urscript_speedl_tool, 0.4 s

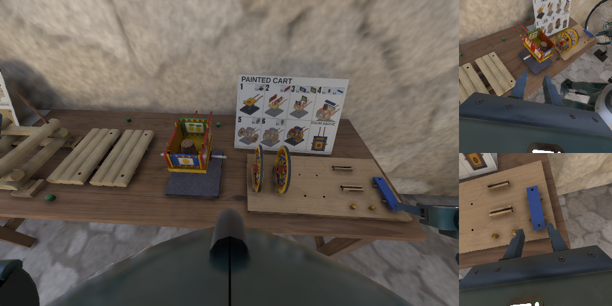R 528 473 216, 4 79 62, 100 -1 -5, 46. L -384 173 217, 59 64 49, 63 1 -77, 32. Base. Head 0 48. Camera 544, 0 74 67, 100 0 0

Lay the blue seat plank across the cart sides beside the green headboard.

speedl(in_tool([-0.005, 0.018, 0.003, 0.00, 0.01, 0.01]), a=5) # right
rq_move(148) # right
speedl(in_tool([0.000, 0.000, 0.000, 0.00, 0.00, 0.00]), a=5) # left
rq_move(181) # left
set_base([0.000, 0.000, 0.000])
set_head([0.00, 0.00])
